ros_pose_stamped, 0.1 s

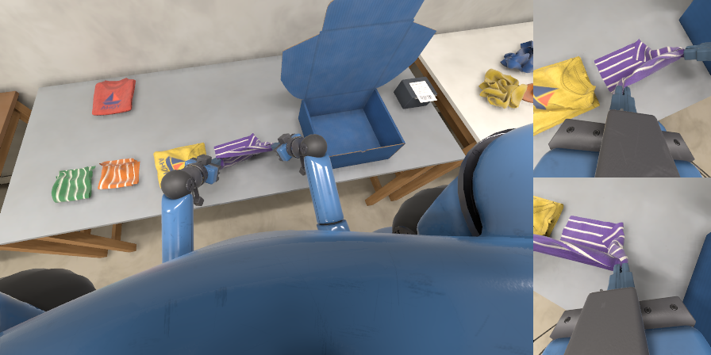R 505 -133 891, 55 35 -76, 53 -85 0, 2. L 460 88 933, 59 -34 -73, -50 -87 0, 2. Base. Camera 88 -12 1594, 39 -8 -92, -20 -98 0
right_pose: {position: {x: 0.5049, y: -0.1332, z: 0.8913}, orientation: {x: -0.901, y: -0.260, z: -0.333, w: 0.096}}
right_gripper: {position: 0.0023}
left_pose: {position: {x: 0.4597, y: 0.0885, z: 0.9332}, orientation: {x: 0.898, y: -0.242, z: 0.356, w: 0.094}}
left_gripper: {position: 0.0018}
base: {forward: 0.0000, left: 0.0000, turn_left: 0.000}

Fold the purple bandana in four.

right_pose: {position: {x: 0.4911, y: -0.1331, z: 0.8764}, orientation: {x: -0.908, y: -0.257, z: -0.318, w: 0.091}}
right_gripper: {position: 0.0034}
left_pose: {position: {x: 0.4407, y: 0.0882, z: 0.9106}, orientation: {x: 0.905, y: -0.239, z: 0.341, w: 0.090}}
left_gripper: {position: 0.0029}
